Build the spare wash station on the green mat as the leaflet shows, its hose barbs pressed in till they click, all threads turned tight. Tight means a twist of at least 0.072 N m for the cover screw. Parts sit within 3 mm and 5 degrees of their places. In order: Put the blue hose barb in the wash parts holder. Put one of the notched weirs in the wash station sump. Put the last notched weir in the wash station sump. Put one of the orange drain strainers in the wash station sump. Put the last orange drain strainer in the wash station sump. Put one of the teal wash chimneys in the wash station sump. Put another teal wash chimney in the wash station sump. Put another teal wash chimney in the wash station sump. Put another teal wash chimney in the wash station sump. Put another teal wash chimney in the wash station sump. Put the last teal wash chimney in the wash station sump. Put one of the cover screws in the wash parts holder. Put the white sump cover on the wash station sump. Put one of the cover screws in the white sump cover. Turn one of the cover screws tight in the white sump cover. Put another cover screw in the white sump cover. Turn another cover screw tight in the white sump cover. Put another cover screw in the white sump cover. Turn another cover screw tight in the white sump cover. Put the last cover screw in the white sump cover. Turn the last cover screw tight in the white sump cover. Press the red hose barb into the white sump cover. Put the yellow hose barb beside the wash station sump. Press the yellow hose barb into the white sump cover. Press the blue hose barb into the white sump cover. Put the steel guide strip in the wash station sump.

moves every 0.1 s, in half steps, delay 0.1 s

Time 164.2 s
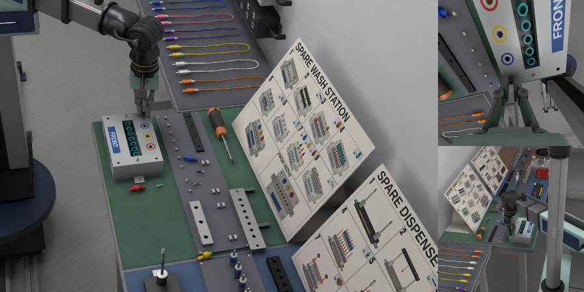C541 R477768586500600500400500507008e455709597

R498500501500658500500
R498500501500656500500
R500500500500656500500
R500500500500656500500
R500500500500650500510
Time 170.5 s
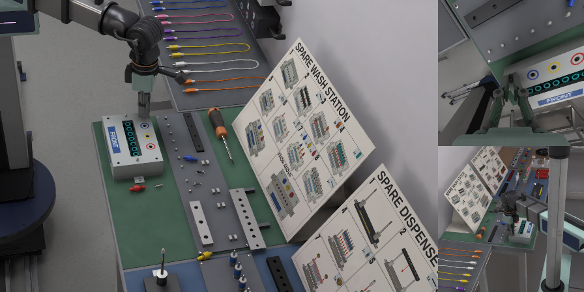C541 R477768586500600500480500402008e455709597

R498500501500648500500
R498500501500648500500
R498500501500648500500
R498500501500648500500
R498500501500648500500
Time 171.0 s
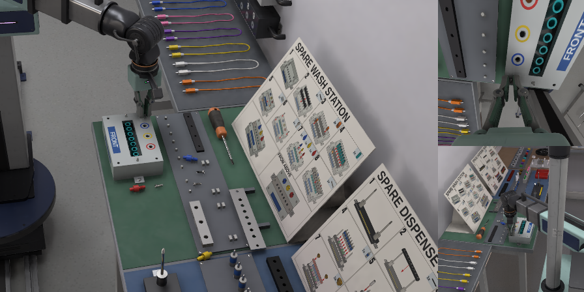C541 R477768586500600500406500467008e455709597

R498500501500648500500
R498500501500648500500
R498500501500648500500
R500500500500648500500
R500500500500648500500
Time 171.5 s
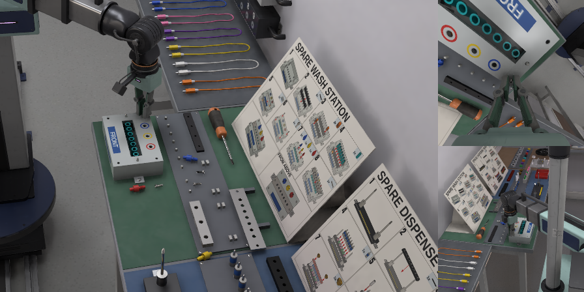C541 R477768586500600500422500563008e455709597

R500500500500648500500
R500500500500640500510
R500500500500604500506
hold
hold
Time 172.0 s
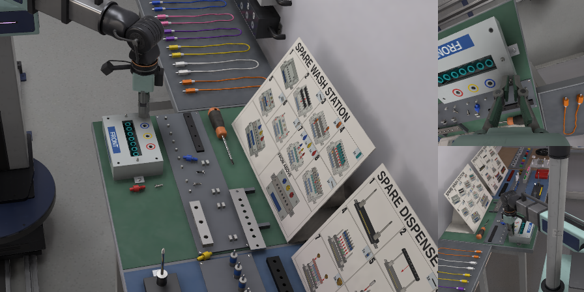C541 R477768586500600500508500600010e455709597

hold
hold
hold
hold
R500500500500454500500
R500500500500410500500
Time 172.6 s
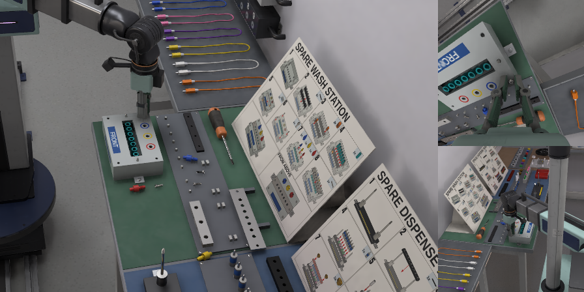C541 R477768586500600500518500598014e455709597

R500500500500372500500
R500500500500358500500
R500500500500354500500
R500500500500352500500
R500500500500352500500
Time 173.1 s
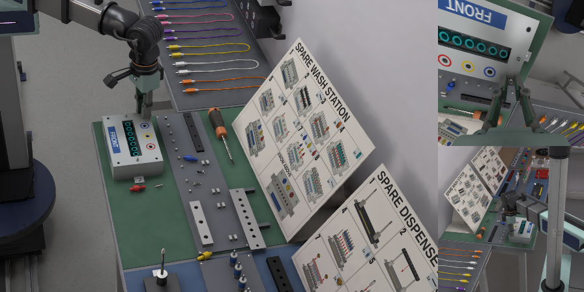C541 R477768586500600500436500577014e455709597

R500500500500352500500
R500500500500352500500
R500500500500352500500
R500500500500352500500
R500500500500352500500
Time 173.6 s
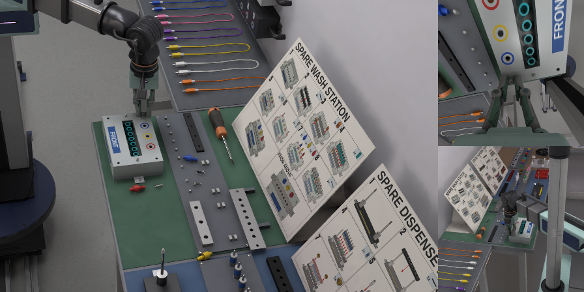C541 R477768586500600500401500484014e455709597

R500500500500352500500
R500500500500352500500
R500500500498352501500
R500500500498352501500
R500500500498352501500
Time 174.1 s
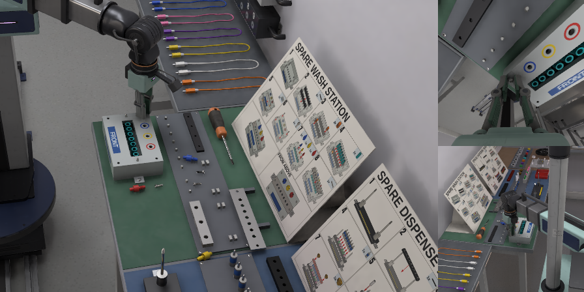C541 R477768586500600500462500407014e455709597

R500500500501354502500
R500500500501354502500
R500500500500352500500
R500500500500352500500
R500500500500352500500
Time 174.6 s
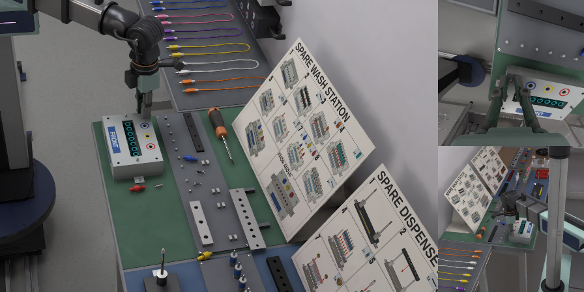C541 R477768586500600500560500420014e455709597

R500500500500352500500
R500500500500352500500
R500500500500352500500
R500500500500360500500
R500500500500398500500
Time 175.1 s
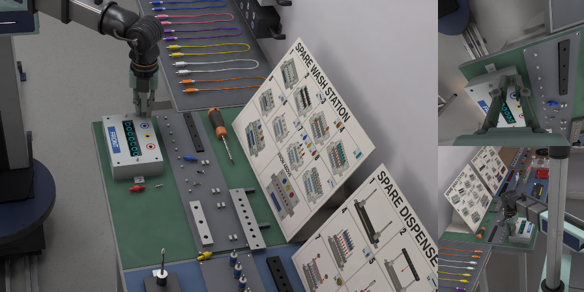C541 R477768586500600500600500510014e455709597

R500500500500442500500
hold
R500500500500494500486
hold
hold
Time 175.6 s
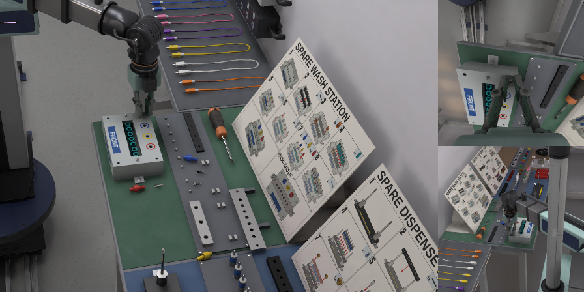C541 R477768586500600500590500543011e455709597

hold
hold
hold
R500500500500546500500
R500500500500590500500
R500500500500628500500
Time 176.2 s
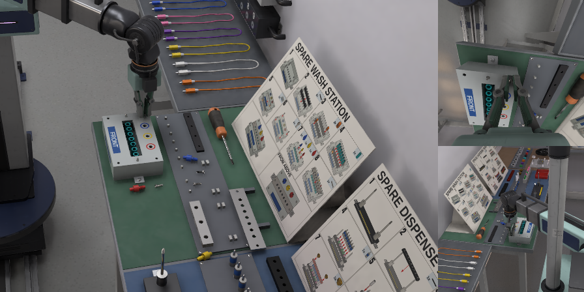C541 R477768586500600500592500539007e455709597

R500500500500642500500
R500500500500646500500
R499500498500648500500
R499500498500648500500
R499500498500648500500
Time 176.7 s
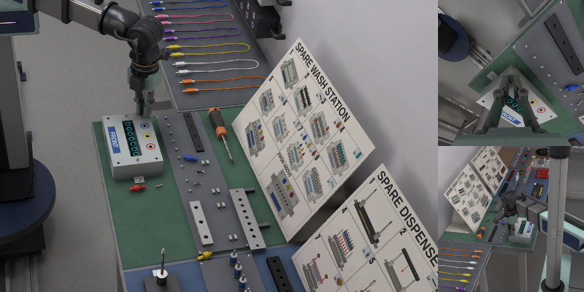C541 R477768586500600500586500448007e455709597

R500500500500648500500
R498500501500648500500
R498500501500648500500
R498500501500648500500
R497500500500648500500
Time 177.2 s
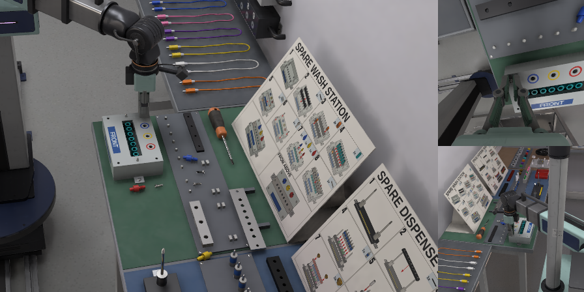C541 R477768586500600500500500400007e455709597

R498500501500648500500
R498500501500646500500
R498500501500646500500
R498500501500648500500
R498500501500648500500
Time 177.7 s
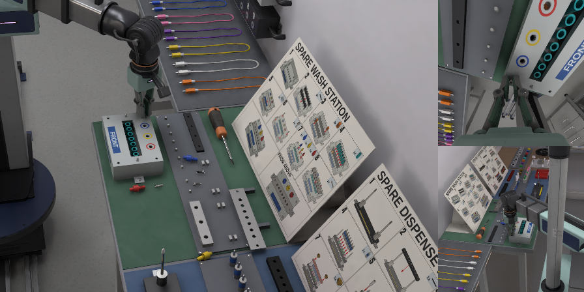C541 R477768586500600500415500448007e455709597

R498500501500648500500
R498500501500648500500
R498500501500648500500
R500500500500648500500
R500500500500648500500
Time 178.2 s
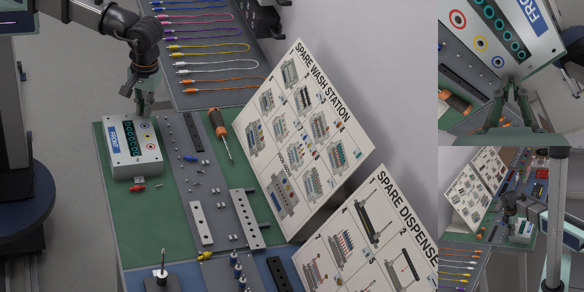C541 R477768586500600500411500546007e455709597

R500500500500648500500
R500500500500648500500
R500500500500640500510
R500500500500602500506
R500500500500558500500
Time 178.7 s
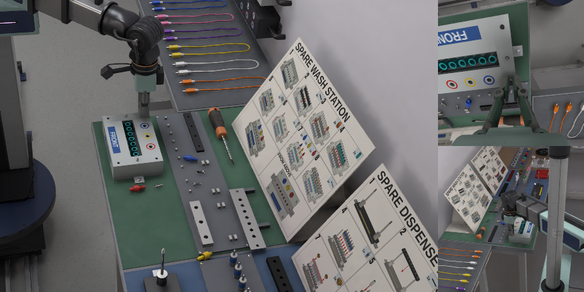C541 R477768586500600500493500600007e455709597

hold
R500500500
hold
hold
R500500500500454500500
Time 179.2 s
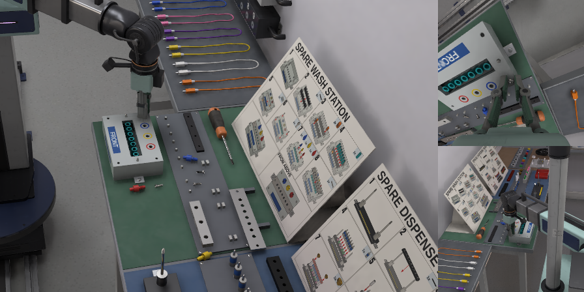C541 R477768586500600500518500598014e455709597

R500500500500410500500
R500500500500372500500
R500500500500358500500
R500500500500354500500
R500500500500352500500
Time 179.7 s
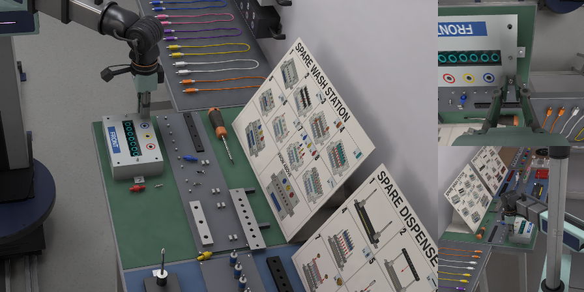C541 R477768586500600500462500592014e455709597

R500500500500352500500
R500500500500352500500
R500500500500352500500
R500500500500352500500
R500500500500352500500
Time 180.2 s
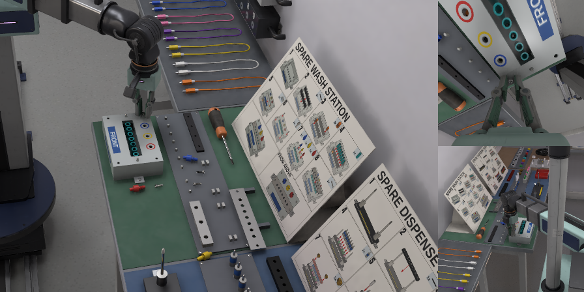C541 R477768586500600500401500515014e455709597

R500500500500352500500
R500500500500352500500
R500500500500352500500
R500500500498354501500
R500500500498354501500
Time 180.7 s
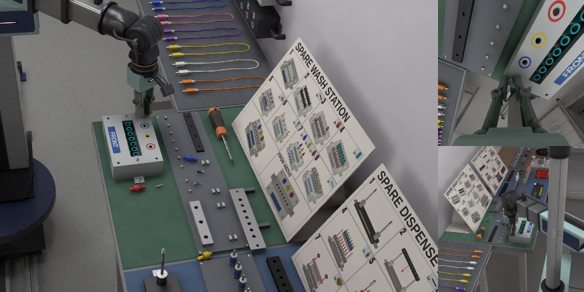C541 R477768586500600500436500423014e455709597

R500500500500352500500
R500500500501352502500
R500500500501352502500
R500500500500352500500
R500500500500352500500
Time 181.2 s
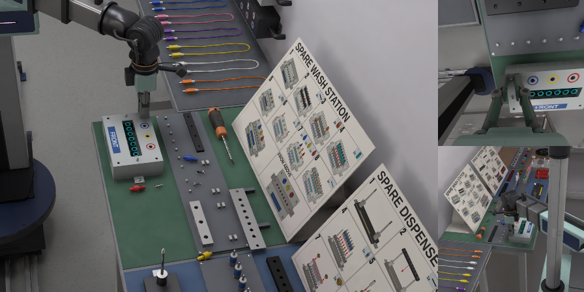C541 R477768586500600500532500405014e455709597

R500500500500352500500
R500500500500352500500
R500500500500352500500
R500500500500352500500
R500500500500360500500
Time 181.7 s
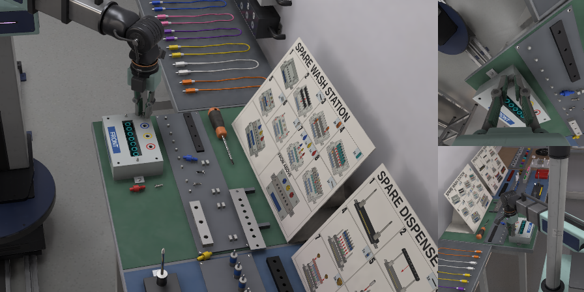C541 R477768586500600500598500479014e455709597

R500500500500398500500
R500500500500442500500
hold
R500500500500494500486
hold
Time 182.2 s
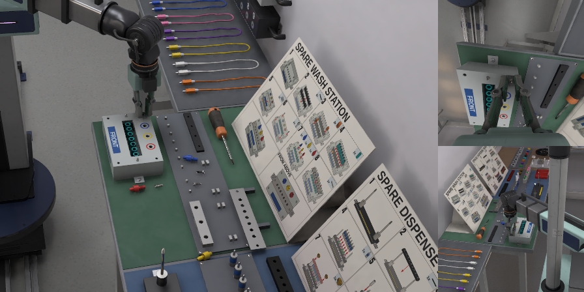C541 R477768586500600500590500543013e455709597

hold
hold
hold
hold
R500500500500546500500
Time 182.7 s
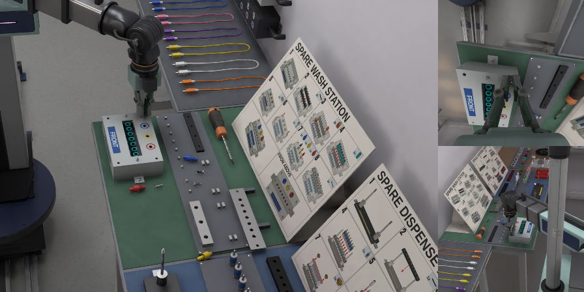C541 R477768586500600500590500543007e455709597

R500500500500592500500
R500500500500628500500
R500500500500642500500
R499500498500646500500
R499500498500646500500
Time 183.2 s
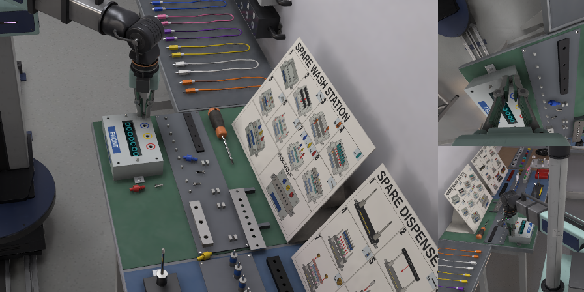C541 R477768586500600500599500487007e455709597

R499500498500648500500
R499500498500648500500
R500500500500648500500
R498500501500648500500
R498500501500648500500
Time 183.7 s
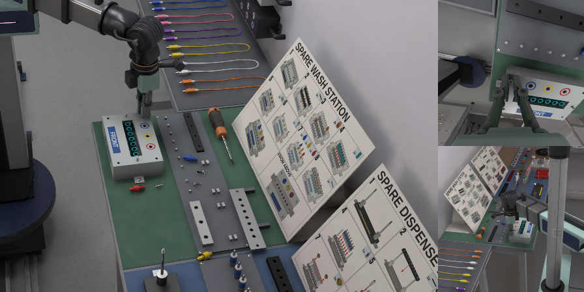C541 R477768586500600500540500408007e455709597

R497500500500648500500
R497500500500648500500
R497500500500648500500
R498500501500648500500
R498500501500648500500
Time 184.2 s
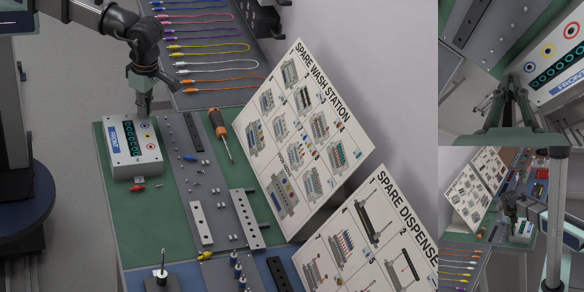C541 R477768586500600500442500418007e455709597

R498500501500648500500
R498500501500648500500
R498500501500648500500
R498500501500648500500
R498500501500648500500
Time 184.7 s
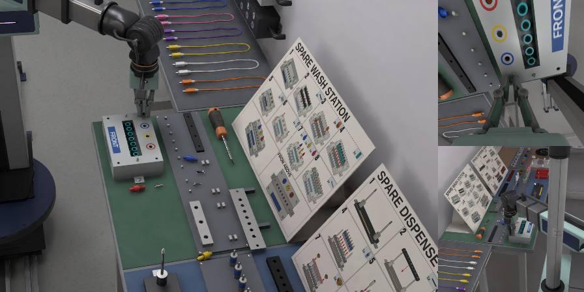C541 R477768586500600500400500507007e455709597

R500500500500648500500
R500500500500648500500
R500500500500648500500
R500500500500648500500
R500500500500640500510
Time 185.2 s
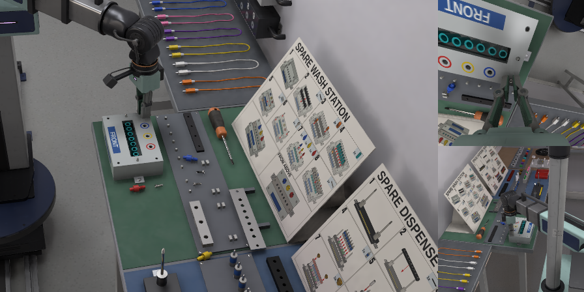C541 R477768586500600500455500589007e455709597

R500500500500602500507
R500500500500558500500
hold
hold
hold
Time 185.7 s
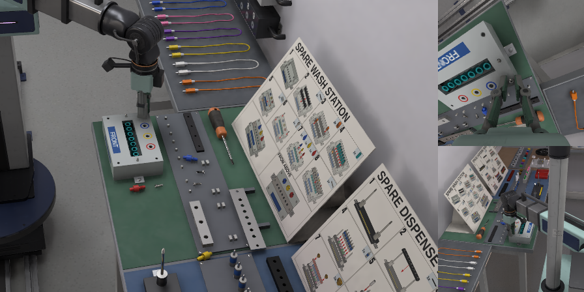C541 R477768586500600500518500598014e455709597

hold
R500500500500452500500
R500500500500402500500
R500500500500362500500
R500500500500346500500
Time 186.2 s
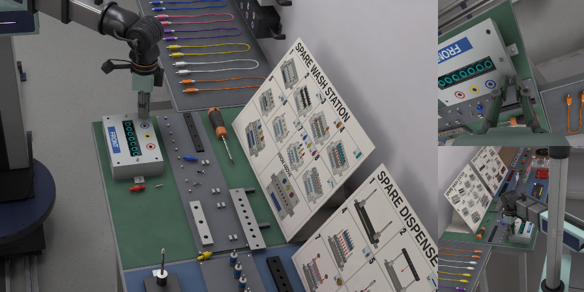C541 R477768586500600500498500600014e455709597

R500500500500342500500
R500500500500342500500
R500500500500342500500
R500500500500342500500
R500500500500340500500
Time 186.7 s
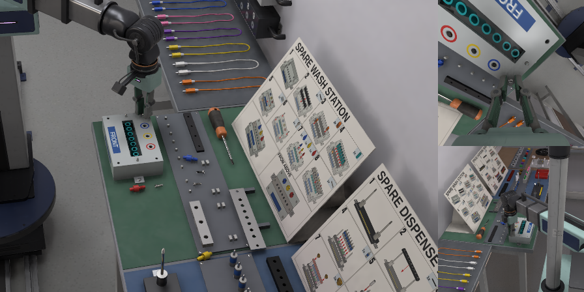C541 R477768586500600500411500546014e455709597

R500500500500340500500
R500500500500340500500
R500500500500342500500
R500500500500342500500
R500500500498342501500
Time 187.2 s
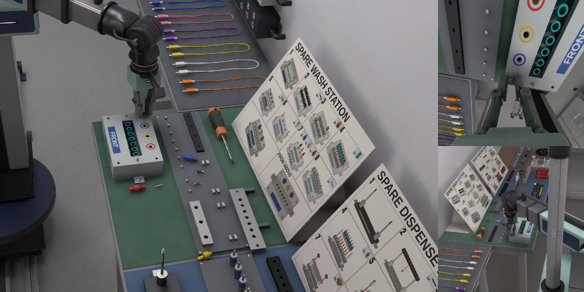C541 R477768586500600500419500441014e455709597

R500500500498342501500
R500500500498340501500
R500500500501340502500
R500500500501340502500
R500500500501342502500
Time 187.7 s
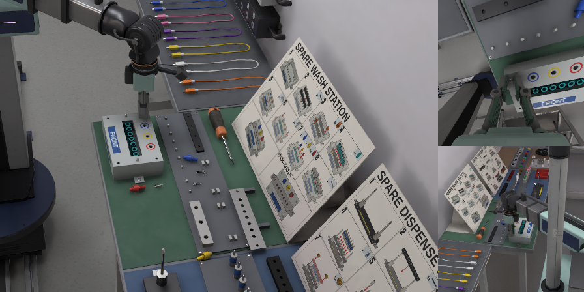C541 R477768586500600500516500401014e455709597

R500500500500342500500
R500500500500342500500
R500500500500342500500
R500500500500340500500
R500500500500340500500
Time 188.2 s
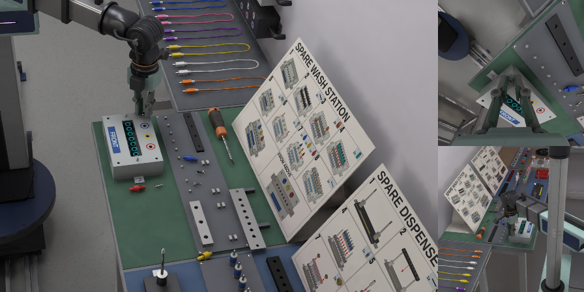C541 R477768586500600500595500470014e455709597

R500500500500340500500
R500500500500350500485
R500500500500390500500
hold
hold
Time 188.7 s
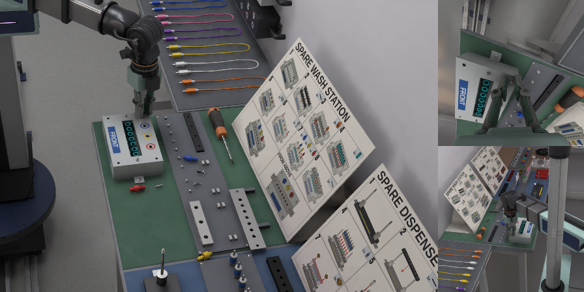C541 R477768586500600500574500567014e455709597

hold
R500500500500498500500
hold
hold
hold
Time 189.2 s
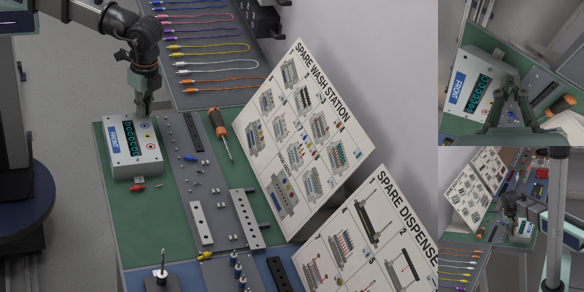C541 R477768586500600500566500575008e455709597

hold
R500500500500550500500
R500500500500598500500
R500500500500638500500
R500500500500652500500
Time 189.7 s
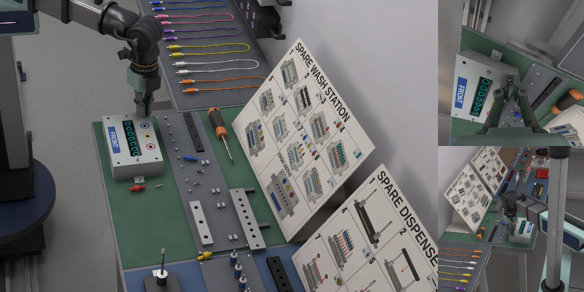C541 R477768586500600500580500559007e455709597

R500500500500656500500
R499500498500658500500
R499500498500658500500
R499500498500660500500
R499500498500660500500
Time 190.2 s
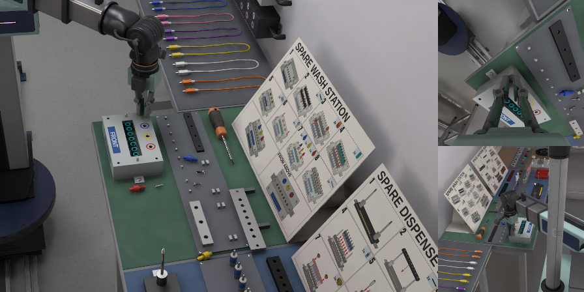C541 R477768586500600500591500458007e455709597

R499500498500660500500
R497500500500658500500
R497500500500658500500
R497500500500660500500
R497500500500660500500
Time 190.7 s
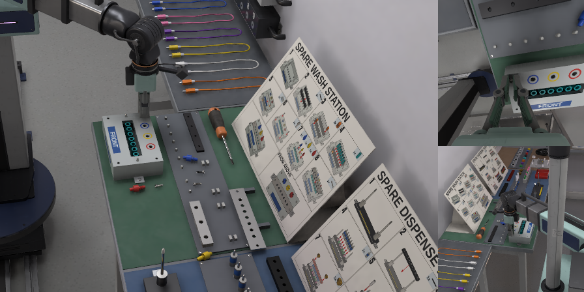C541 R477768586500600500503500400007e455709597

R498500501500660500500
R498500501500658500500
R498500501500658500500
R498500501500658500500
R498500501500660500500
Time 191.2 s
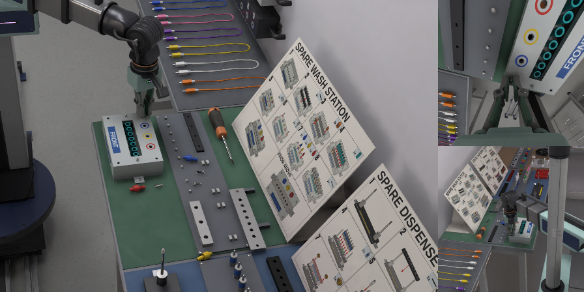C541 R477768586500600500412500452007e455709597

R498500501500656500500
R498500501500632500500
R498500501500606500500
R500500500500586500500
R500500500500578500500
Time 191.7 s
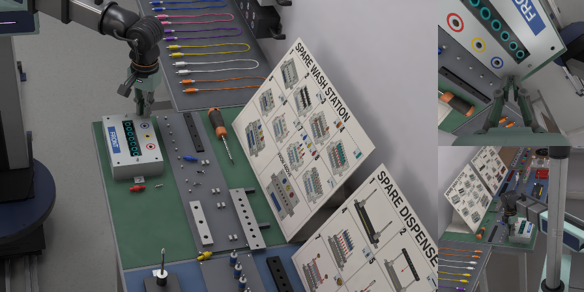C541 R477768586500600500412500547007e455709597

R500500500500574500500
R500500500500572500500
R500500500500572500500
R500500500500568500500
R500500500500550500500
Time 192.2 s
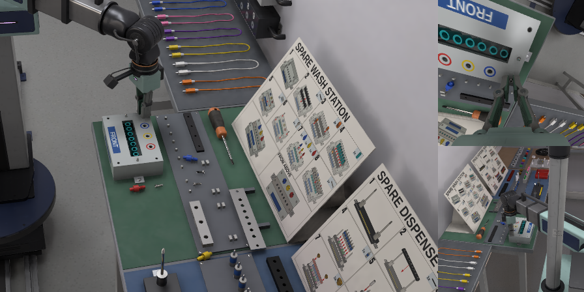C541 R477768586500600500447500585007e455709597

hold
R500500500500512500500
hold
hold
hold
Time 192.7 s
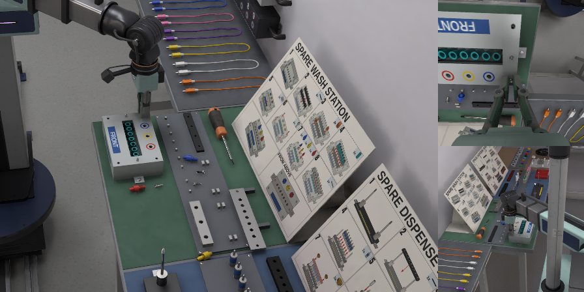C541 R477768586500600500467500594007e455709597

R500500500500522500500
R500500500500544500500
R500500500500562500500
R500500500500570500500
R500500500500572500500
